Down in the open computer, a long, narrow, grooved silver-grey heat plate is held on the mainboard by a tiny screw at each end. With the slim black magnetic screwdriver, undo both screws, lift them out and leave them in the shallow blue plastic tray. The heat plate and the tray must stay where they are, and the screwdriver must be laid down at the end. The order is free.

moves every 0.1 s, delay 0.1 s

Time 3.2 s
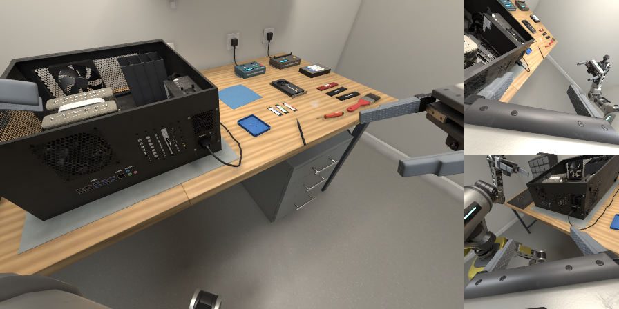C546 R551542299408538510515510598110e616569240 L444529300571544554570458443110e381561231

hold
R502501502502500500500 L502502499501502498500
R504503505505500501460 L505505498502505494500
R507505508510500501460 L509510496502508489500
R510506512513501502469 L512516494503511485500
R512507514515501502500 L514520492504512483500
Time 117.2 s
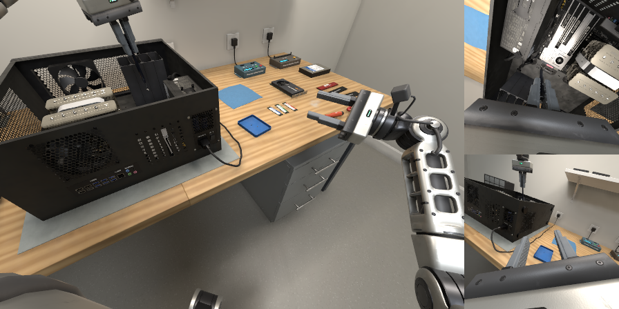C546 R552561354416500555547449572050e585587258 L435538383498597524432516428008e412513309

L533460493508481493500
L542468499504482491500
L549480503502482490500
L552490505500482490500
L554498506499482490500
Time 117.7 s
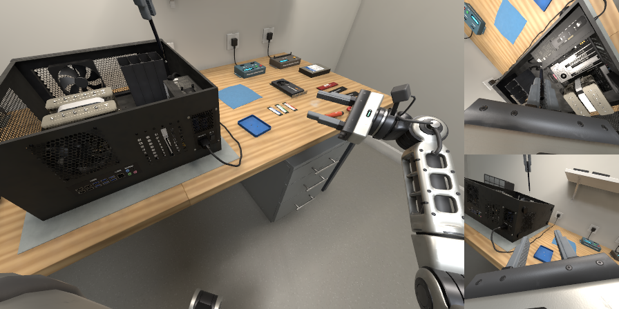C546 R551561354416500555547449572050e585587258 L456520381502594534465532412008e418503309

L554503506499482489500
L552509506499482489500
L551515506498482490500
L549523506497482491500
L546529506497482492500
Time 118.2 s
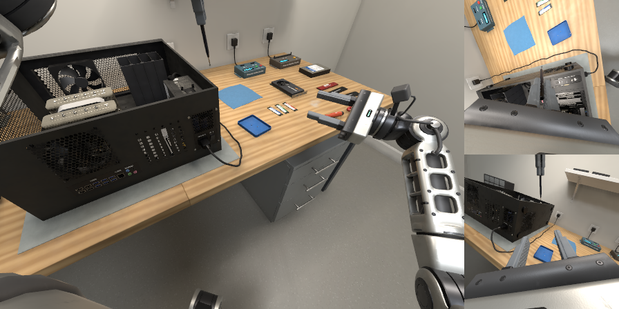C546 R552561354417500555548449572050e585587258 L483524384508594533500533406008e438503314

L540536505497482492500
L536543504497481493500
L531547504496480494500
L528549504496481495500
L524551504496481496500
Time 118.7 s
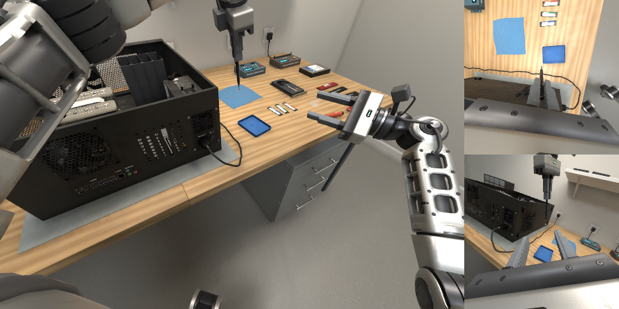C546 R552561354417500555548449572050e585587258 L506548387509595529541523412008e454512318

L520551504496481496500
L513544503497486498500
L506535502498492499500
L502525501
L500517501499499500500
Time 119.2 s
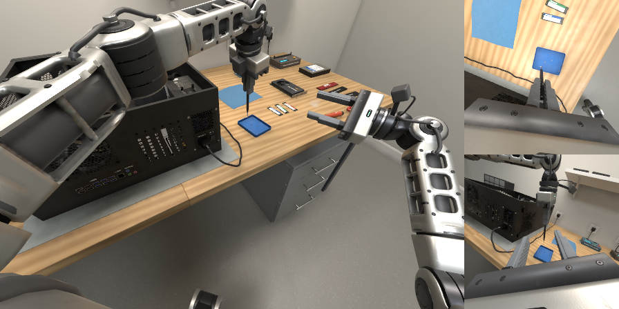C546 R552561354417500555547449572050e585587258 L514572388507597525563515424008e465524318

L499509500
L500504500
hold
hold
hold
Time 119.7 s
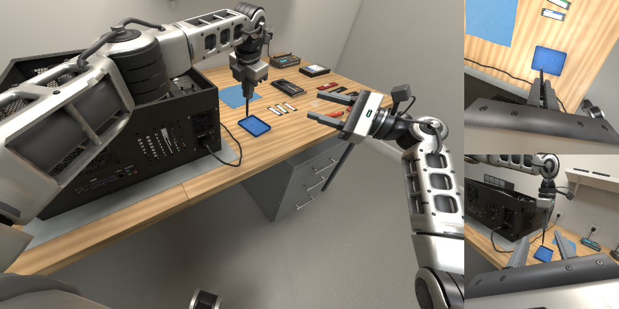C546 R552561354416500555547449572050e585587258 L513575389507597524563515424008e466527318

hold
hold
hold
hold
hold
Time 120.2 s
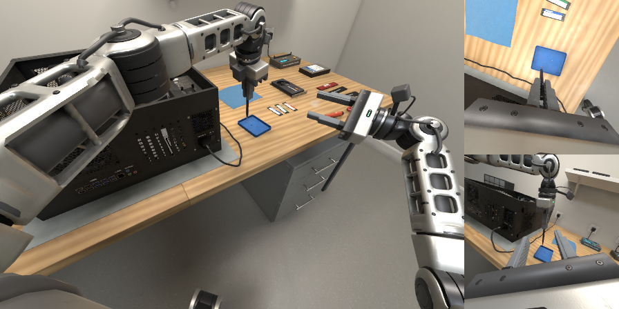C546 R551561354416500555547449572050e585587258 L513575389507597524563515424008e466527318

hold
hold
hold
hold
hold
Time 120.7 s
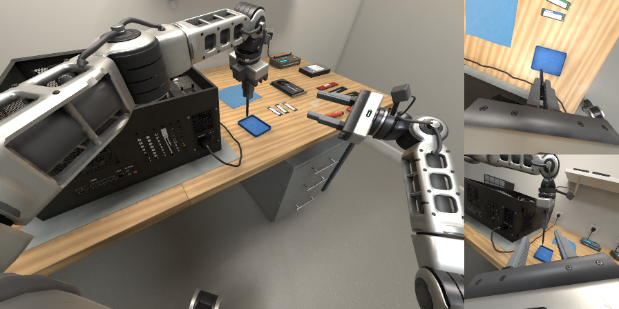C546 R551561354416500555547449572050e585587258 L513575389507597525563515424008e466527318

hold
hold
hold
hold
hold
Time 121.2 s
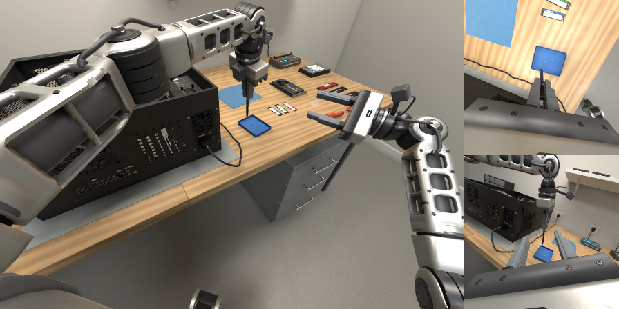C546 R551561354416500555547449572050e585587258 L513575389507597525563515424008e466527318

L499505501
L498510503
L497511504
L497509504
L496506506
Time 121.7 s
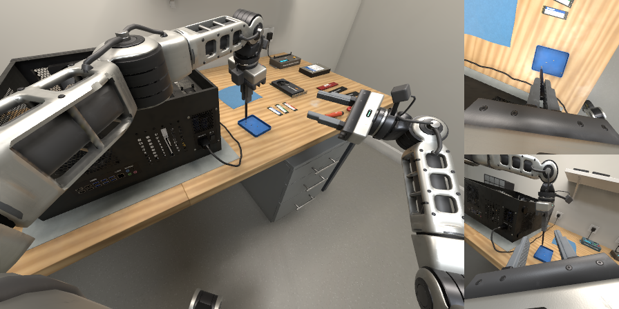C546 R551561354416500555547449572050e585587258 L512579390507597524563515424008e466528318

L495503507501500500500
L496502506503499502500
L497502504505499504500
L500503501507499505500
L501503499507498506500
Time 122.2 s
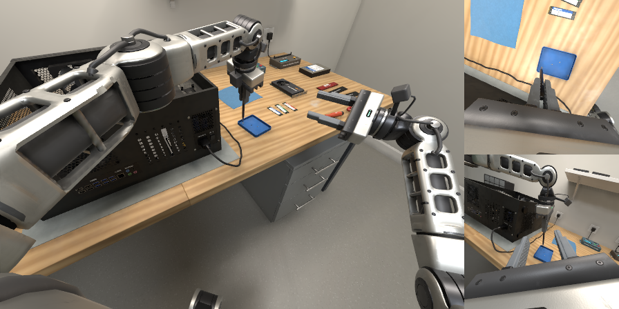C546 R552561354416500555547449572050e585587258 L511581393504596528563520425008e467529318

L501502499506498505500
L500501501504499503500
L499499501
L500497500
L500496500
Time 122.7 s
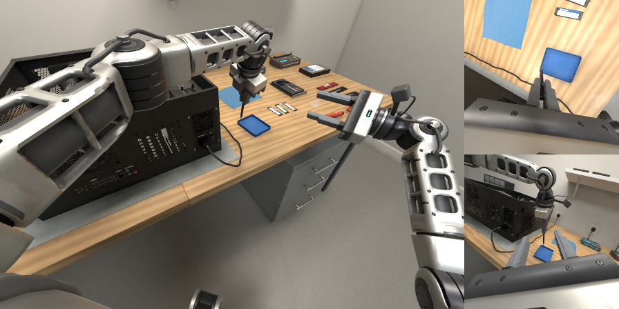C546 R552561354416500555547449572050e585587258 L511581393496593537563531429008e465529319

L499497501
L498498503
L497499504
L496498505
L496497505
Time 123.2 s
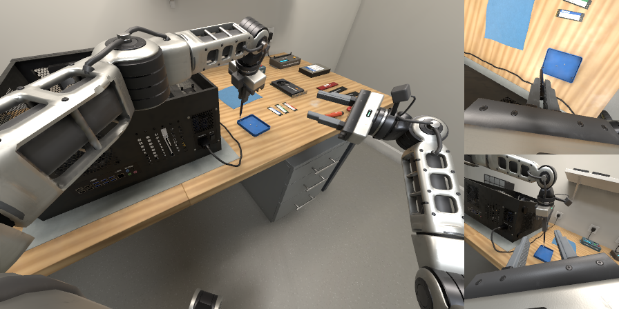C546 R552561354416500555547449572050e585587258 L510580394496593537563531429008e465529318

L497493504
L499490502
hold
L500497500
hold
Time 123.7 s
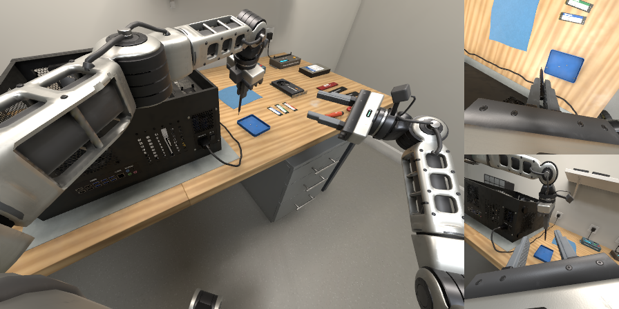C546 R552561354416500555547449572050e585587258 L509577395496593537563531429008e467527318

hold
hold
L500490500501498499500
L500478498501497497500
L502467489501496493500
L506463480501495490500
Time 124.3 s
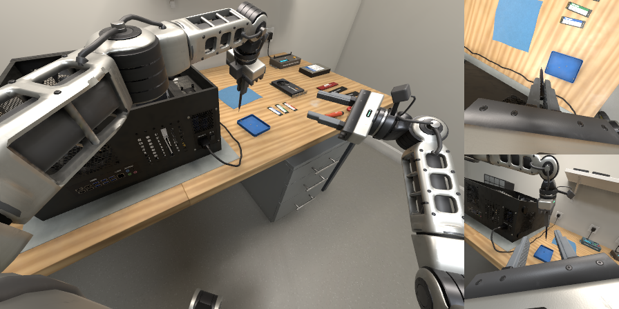C546 R552561354416500555547449572050e585587258 L509572395497593538566530431008e465525318

L510467472501495486500
R499500501 L513473466501495484500
R494500504 L514478463501496484500
R488500508 L516480463501496485500
R480500513 L521481464499495487500
